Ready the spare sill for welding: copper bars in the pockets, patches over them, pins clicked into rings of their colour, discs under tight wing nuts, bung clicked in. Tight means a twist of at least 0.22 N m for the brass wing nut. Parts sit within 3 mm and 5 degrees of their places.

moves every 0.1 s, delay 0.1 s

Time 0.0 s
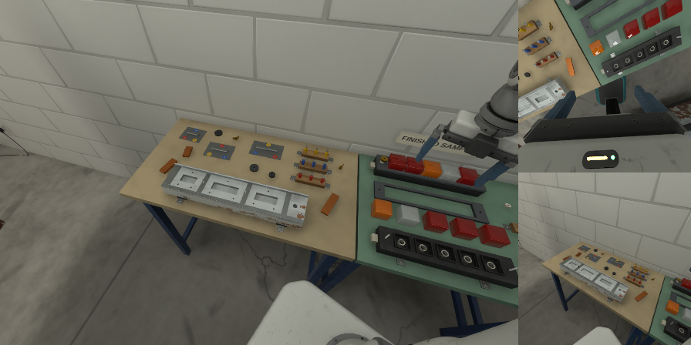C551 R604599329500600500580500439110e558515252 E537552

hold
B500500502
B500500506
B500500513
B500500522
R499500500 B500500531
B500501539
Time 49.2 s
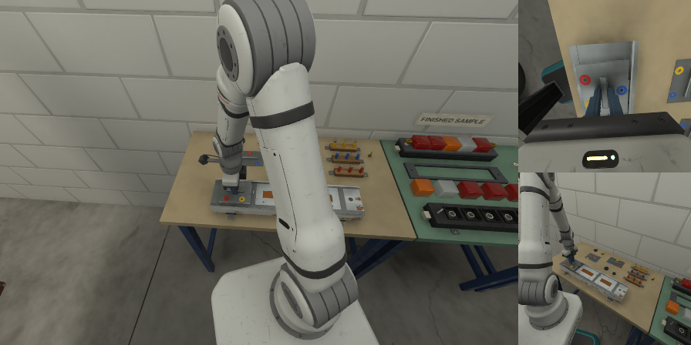C552 R475667361500600500505500600013e499528319 E485552

hold
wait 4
R500500501500501500500
R500502501500502500500
R501504502500502500500
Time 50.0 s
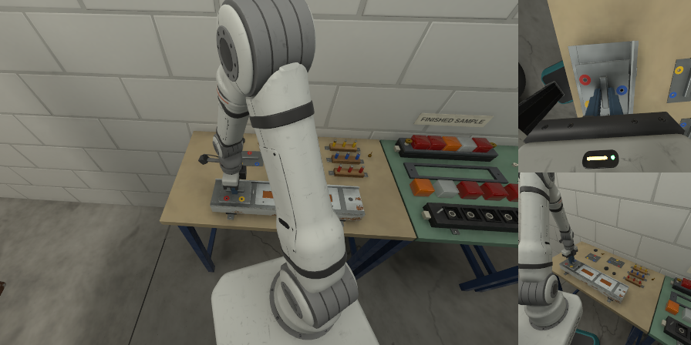C551 R475667361500600500506500600013e498528319 E485552

R501504502
R501504502
R500504501
R500505500
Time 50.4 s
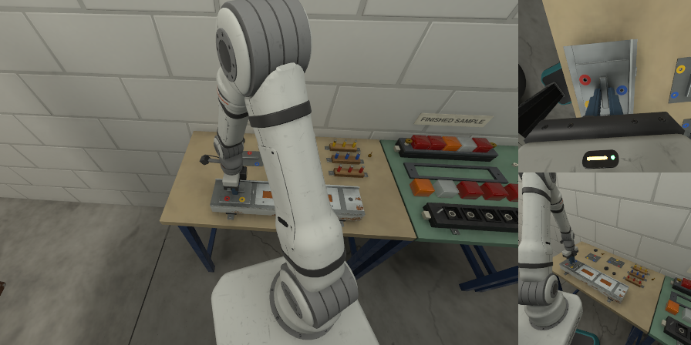C551 R475669362500600500507500600013e498529321 E485552

R500505500
hold
R500502500
R500499500
hold
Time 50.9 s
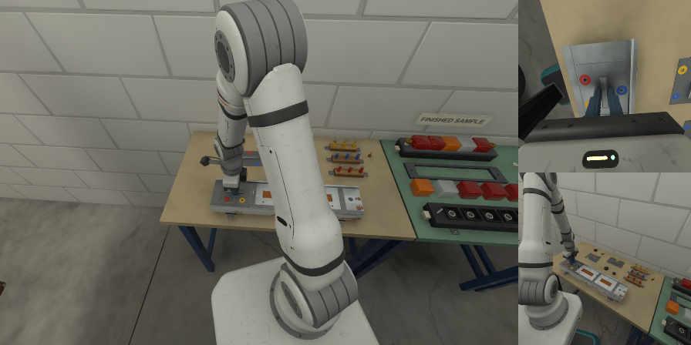C551 R475671362500600500507500600013e497530322 E485552

hold
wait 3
R500500500500500500510
R501500500500500500509
hold
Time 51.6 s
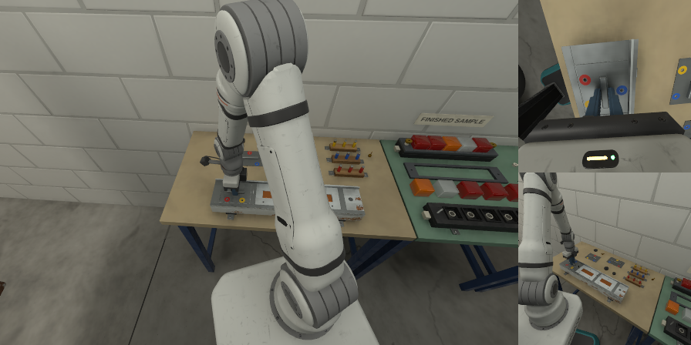C551 R475671362500600500507500600013e497530322 E485552

hold
hold
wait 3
R500492501
R501484504
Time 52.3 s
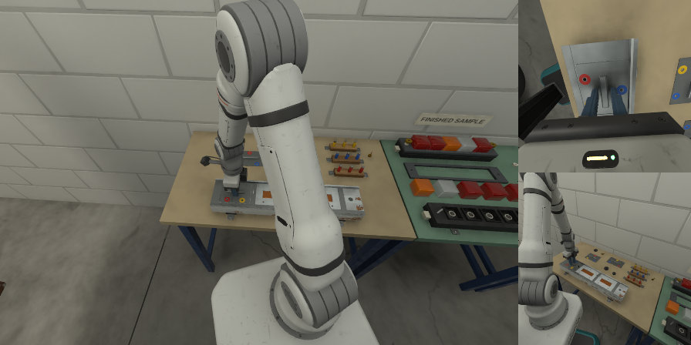C551 R476671362500600500507500600022e497530322 E485552

R503480514
R505483525500499500506
R506491538
R508498547500499500500
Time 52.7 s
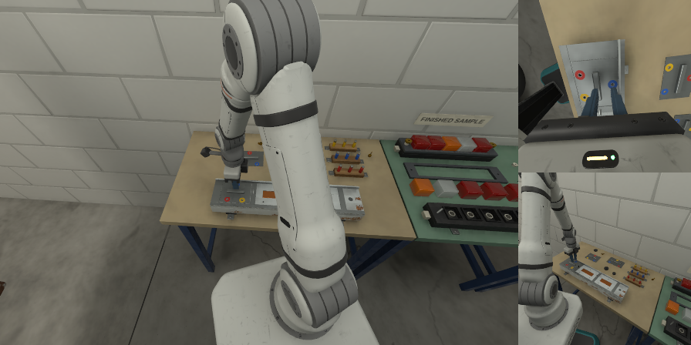C551 R476664368500600500507500600022e500528320 E485552

R509506550500498500500
R509512550
R509517549500498500500
R509519548500497500500
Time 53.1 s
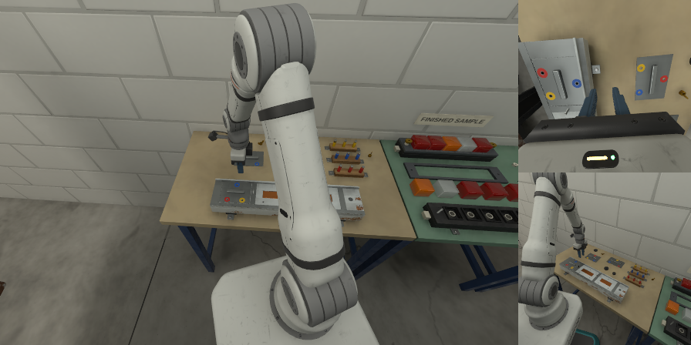C551 R480665387500600500505500600028e502535331 E485552

R509520547
R508520545501499500500
R507518540
R506516533
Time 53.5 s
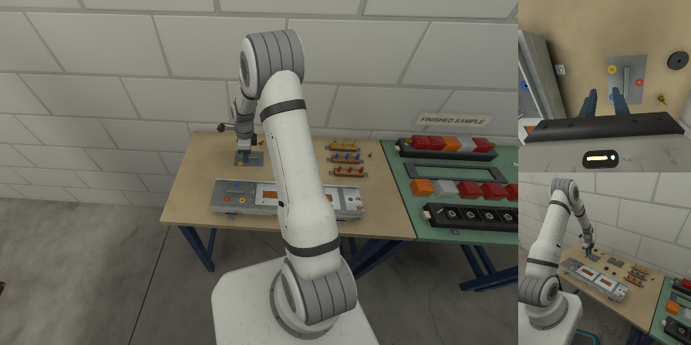C552 R484674407500600499502501600028e503548345 E485552

R504513522
R502511512
R501506505
hold
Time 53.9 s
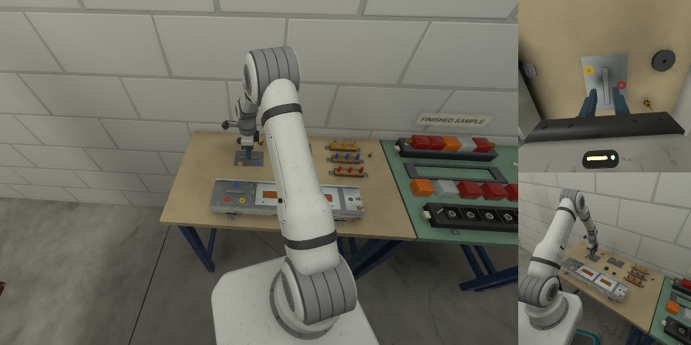C552 R486680417500600500502500600028e503556352 E485552

hold
hold
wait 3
R499506500500501500500
R499511500500502500500
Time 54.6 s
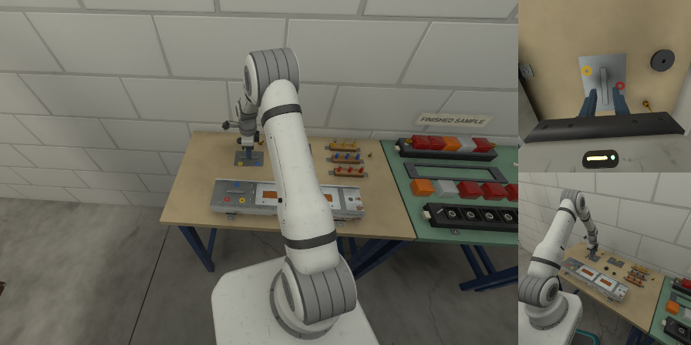C551 R486680417500600500502500600028e503556352 E485552

R500512500
R500509500
R500506500
R500504500
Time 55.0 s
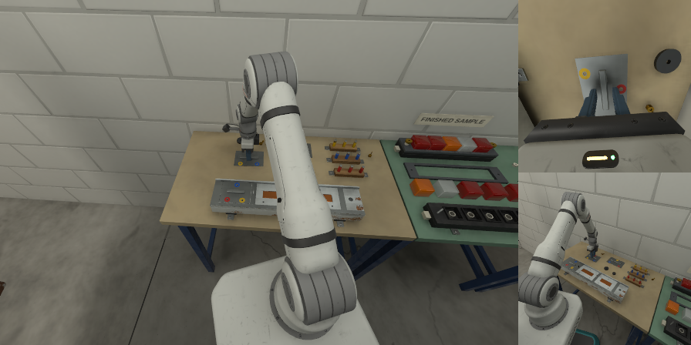C551 R486684417500600500504500600028e503559354 E485552

R500502500
hold
hold
R500499500500500500472
hold
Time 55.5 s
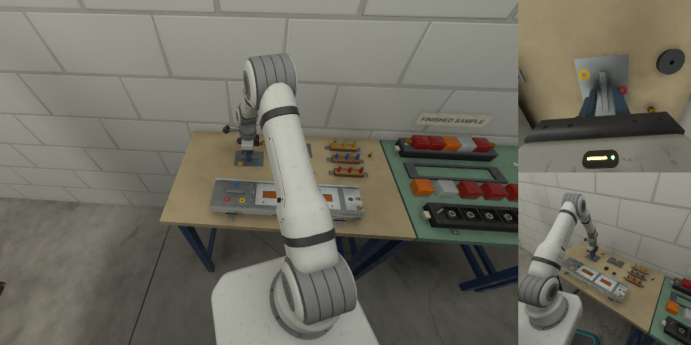C551 R486686417500600500503500600028e502560355 E485552

hold
hold
hold
hold
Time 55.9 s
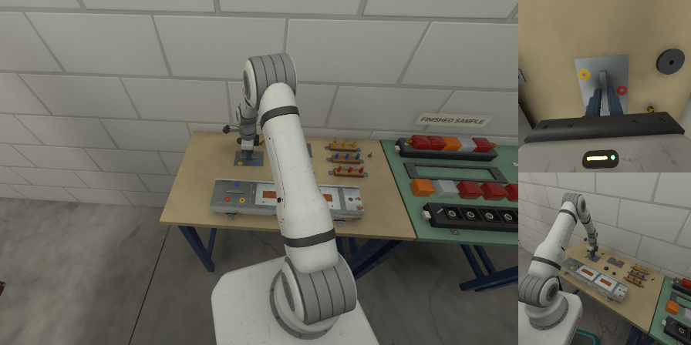C551 R486686417500600500503500600013e502560355 E485552

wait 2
R501491499500501500500
R503482497
R511477489500501500500
R521478480
R531479472
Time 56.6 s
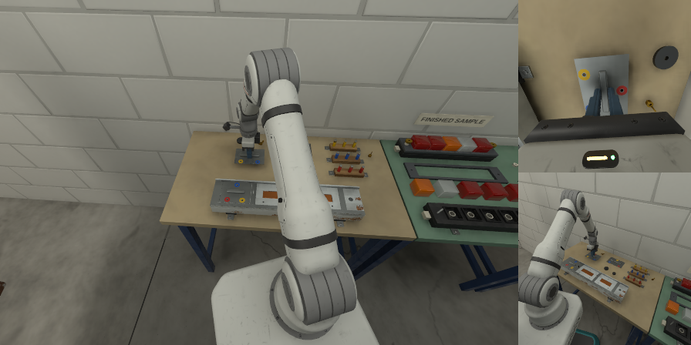C552 R487680416500600500505500600013e504555352 E485552

R536480467
R538481464
R539481464
R539481464
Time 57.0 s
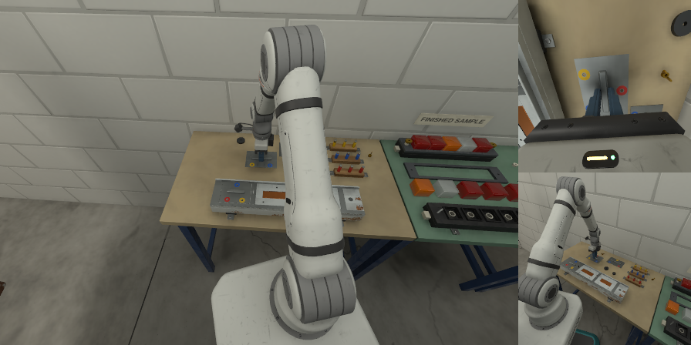C551 R501672403500600500505500600013e512543343 E485552

R539481464
R539482464
R539485464
R540490463
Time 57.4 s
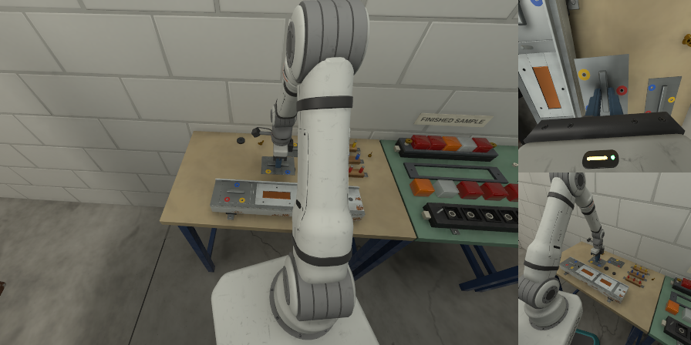C551 R517665388500600500505500600013e521532331 E485552

R540495463
R541498462
R541499463
R539500464
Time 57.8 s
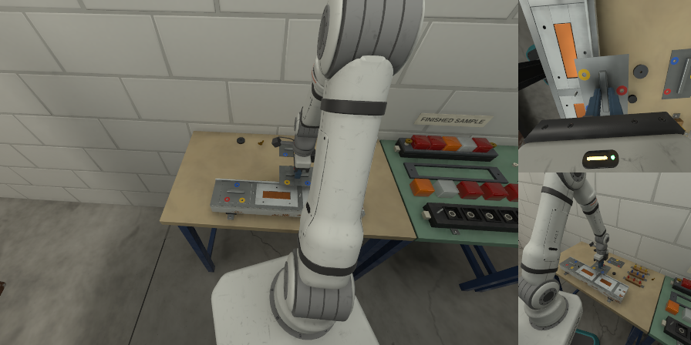C551 R534662373500600500505500600013e529526321 E485552

R536501466
R530503472
R523507479
R514511489
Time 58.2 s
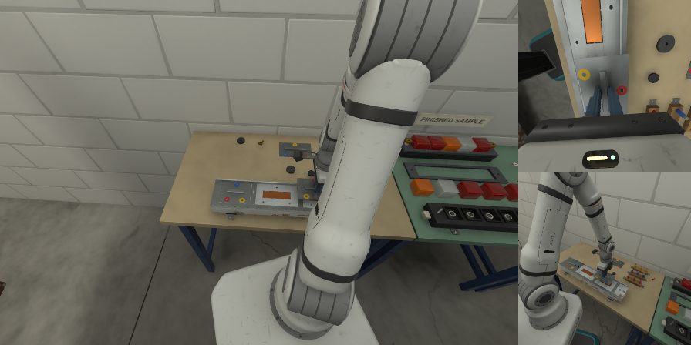C551 R549663359500600500505500600013e536523314 E485552

R506513495
R502508499
hold
R500499500
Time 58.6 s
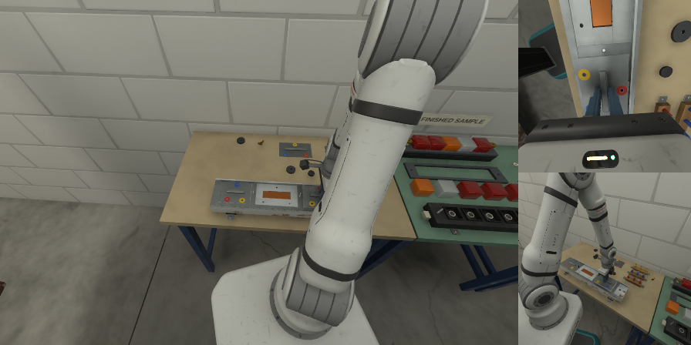C552 R553667355500600500505500600013e539525316 E485552

hold
hold
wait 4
R500500500500501500500
R500502501500502500500
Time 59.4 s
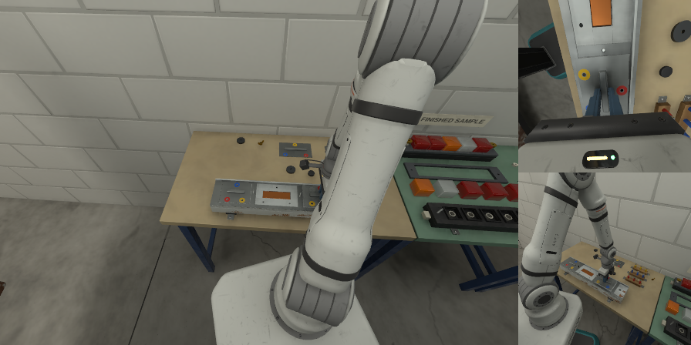C551 R553667355500600500505500600013e539525317 E485552

R501504502500502500500
R501504502
R501504501
R500504500
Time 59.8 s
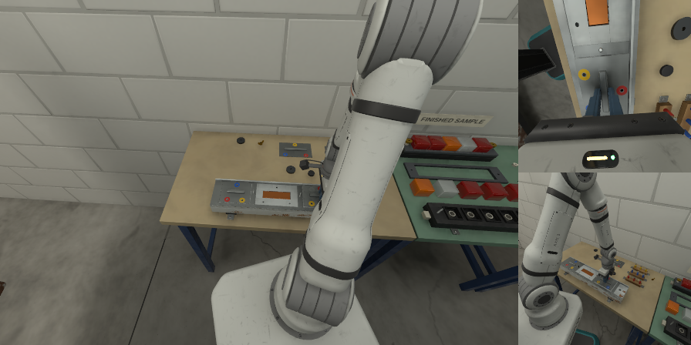C552 R553669356500600500507500600013e540526318 E485552

R500504500
R500504500
R500503500
R500499500
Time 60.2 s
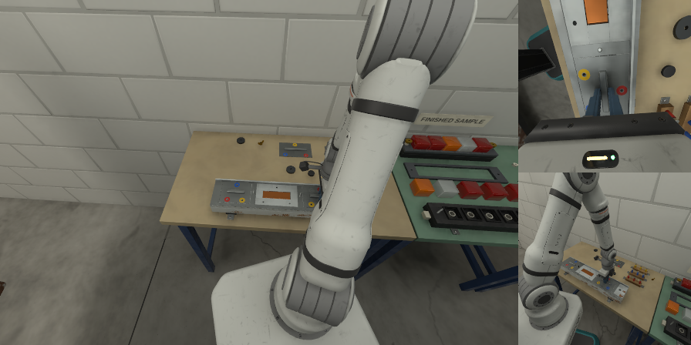C551 R553671356500600500507500600013e541527320 E485552

hold
hold
hold
hold
hold
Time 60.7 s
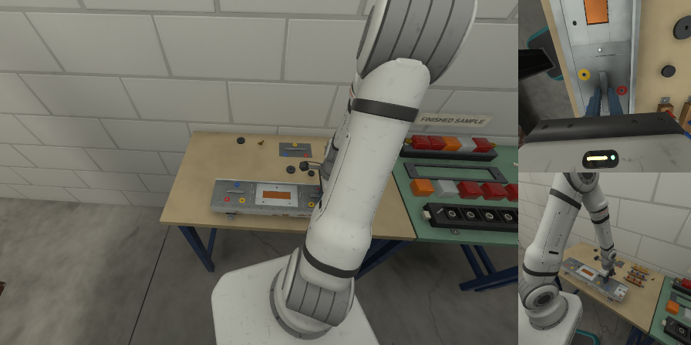C551 R553671356500600500507500600013e541527320 E485552

R500500500500500500510
R500500500500500500509
hold
hold
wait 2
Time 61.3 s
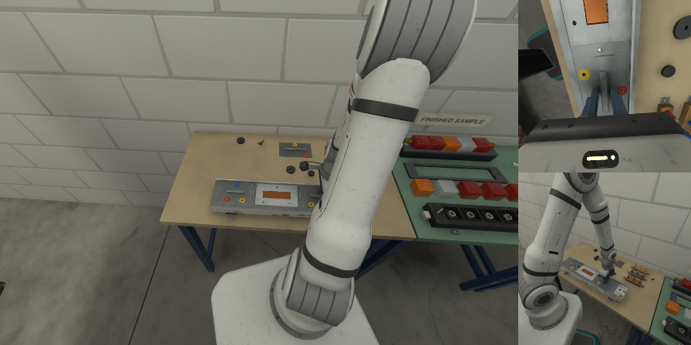C551 R553671356500600500507500600022e541527320 E485552

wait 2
R500491502
R499482506500500500506
R496480517
R494485530
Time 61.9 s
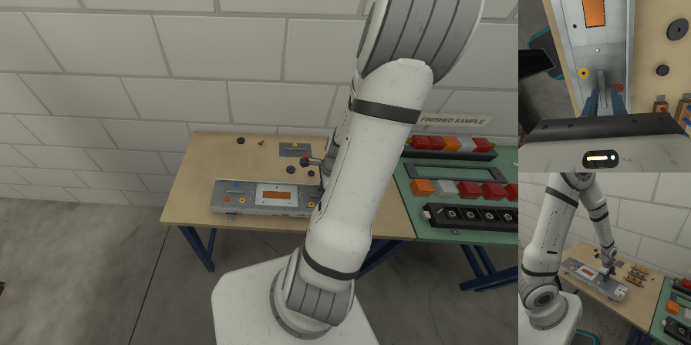C551 R553666358500600500507500600024e539525318 E485552

R492493544500499500500
R491499551
R490505554
R490510555500499500500
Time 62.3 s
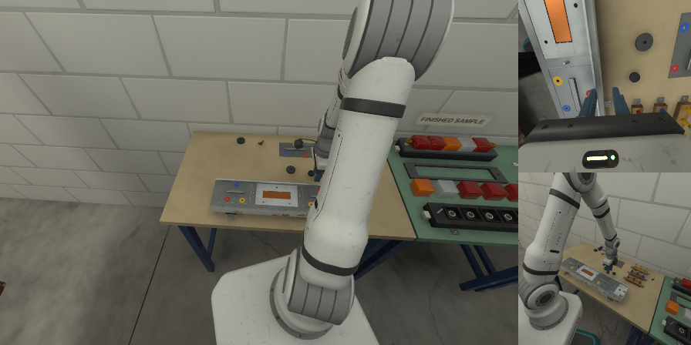C551 R550663374500600500506500600028e537528323 E485552

R490514554500498500500
R490515554501497500500
R491515553
R491515553
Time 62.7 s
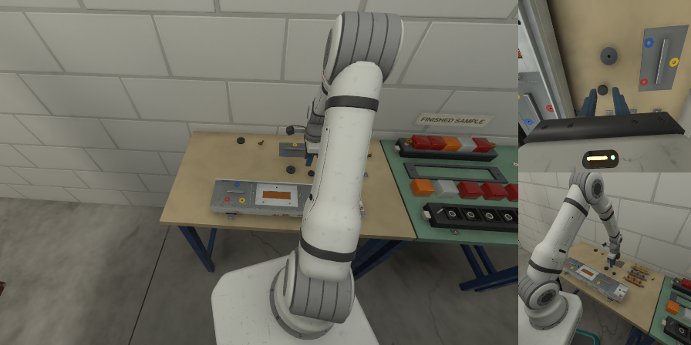C551 R545669399500600500503500600028e535538337 E485552

R490515553
R490514552
R491513547
R493513539
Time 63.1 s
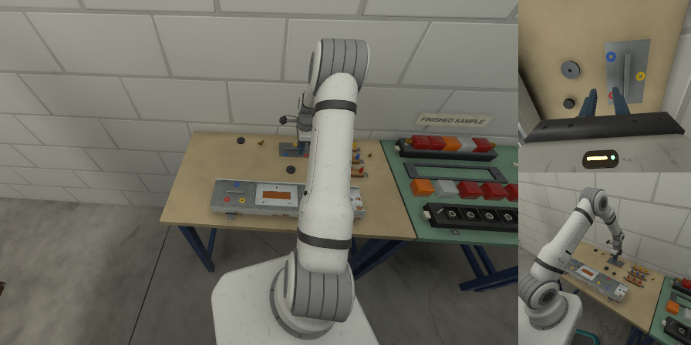C552 R541675420500600500503500600028e534552351 E485552

R495512527
R497510516
R499505507
hold
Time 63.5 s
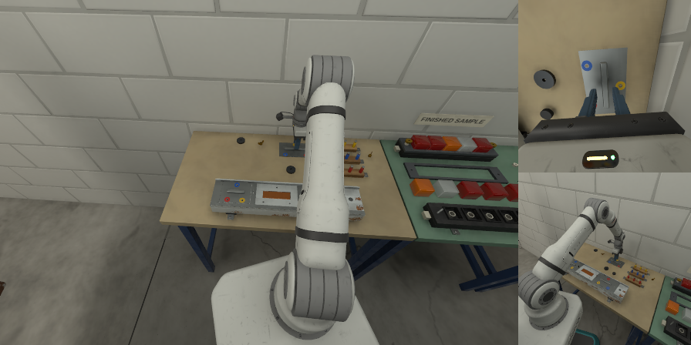C552 R539680431500600500503500600028e532562358 E485552

hold
hold
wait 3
R501506499500501500500
R501511499500502500500
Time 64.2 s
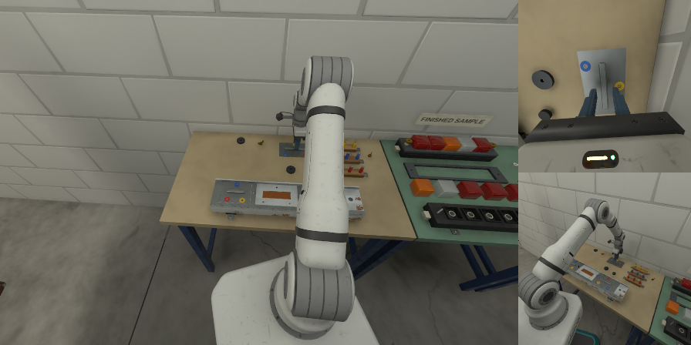C551 R539680431500600500503500600028e532562359 E485552

R500512499
R500509500500501500500
R500507500
R500505500
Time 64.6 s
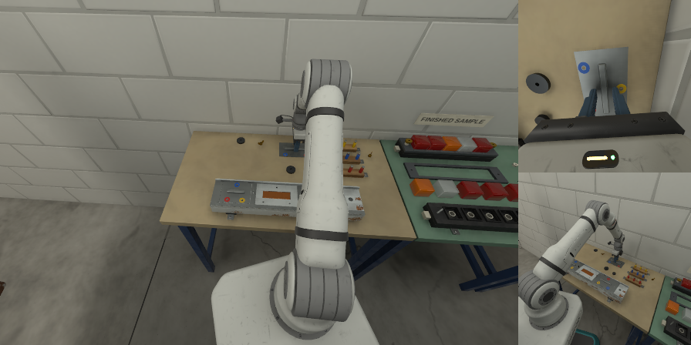C551 R539684431500600500505500600028e533565360 E485552

hold
hold
R500499500500500500472
hold
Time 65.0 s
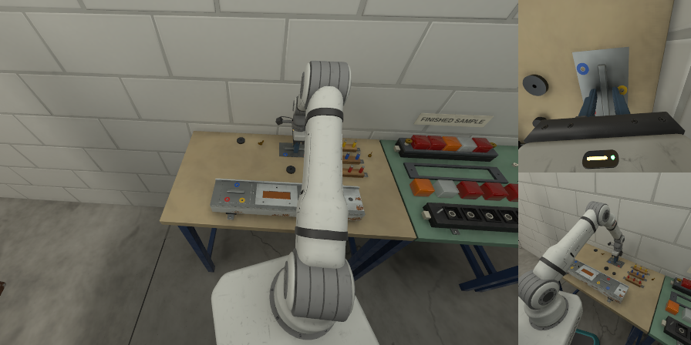C551 R539686431500600500505500600028e533566360 E485552

hold
hold
hold
hold
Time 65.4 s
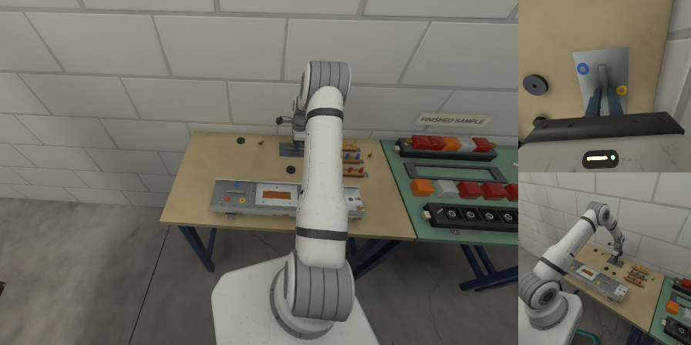C551 R539686431500600500505500600014e533566360 E485552

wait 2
R500491498
R499483496
R495478487
R491478475
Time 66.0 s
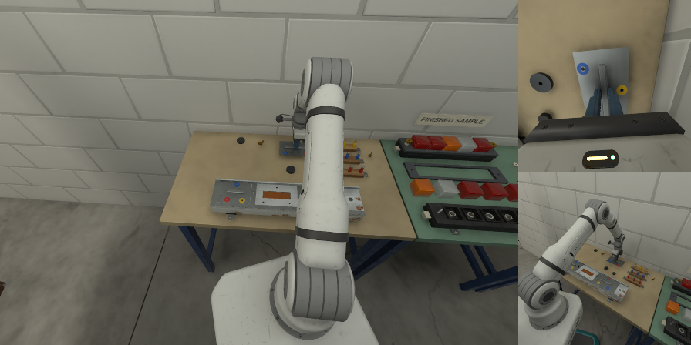C552 R539682429500600500505500600013e532563359 E485552

R487479463
R484480455
R482482452
R482482452
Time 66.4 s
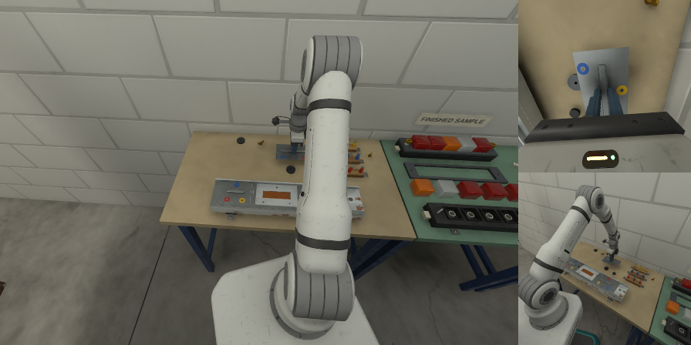C552 R534674416500600501505499600013e529550350 E485552

R482482451
R482482451
R482482451
R483483452
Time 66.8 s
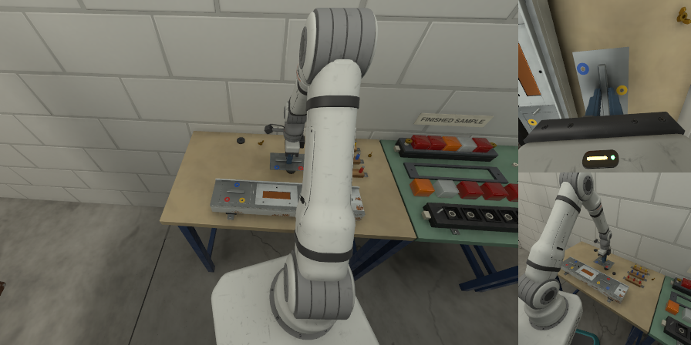C551 R526666394500600501505499600013e525536337 E485552

R482488451
R482493450
R482497451
R484499454
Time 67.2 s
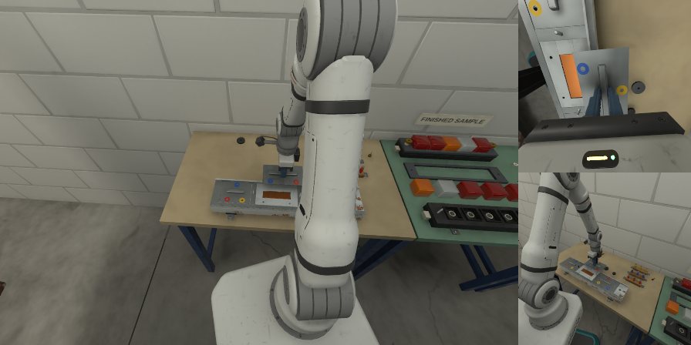C552 R518662373500600501505499600013e522527323 E485552

R487503463
R490506473
R494510484
R497512492
